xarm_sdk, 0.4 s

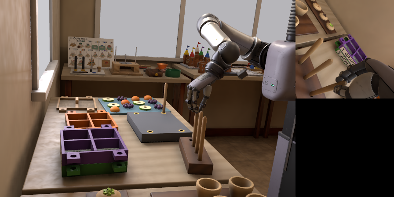R 470 147 159, 0 0 -100, 99 16 0, 4, tips 13 32 104, 21 47 105, 6 49 105, -8 34 51. Base. Camera 850 1002 420, -24 -94 -25, -97 23 7
arm.set_servo_cartesian([469.6, 147.1, 159.1, -179.8, 0.0, 99.2])
arm.set_gripper_position(41)
arm.move_thumb(13.0, 31.6, 104.4)
arm.move_index(20.5, 47.3, 105.3)
arm.move_middle(5.8, 48.8, 105.3)
arm.move_ring(-8.5, 33.9, 51.0)
base.move(0.0, 0.0, 0.0)

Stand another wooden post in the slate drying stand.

arm.set_servo_cartesian([468.3, 126.1, 214.5, -179.8, 0.0, 99.2])
arm.set_gripper_position(0)
arm.move_thumb(13.6, 41.4, 100.9)
arm.move_index(19.5, 43.3, 104.1)
arm.move_middle(5.0, 43.7, 103.1)
arm.move_ring(-8.5, 34.0, 49.3)
base.move(0.0, -0.2, 0.0)
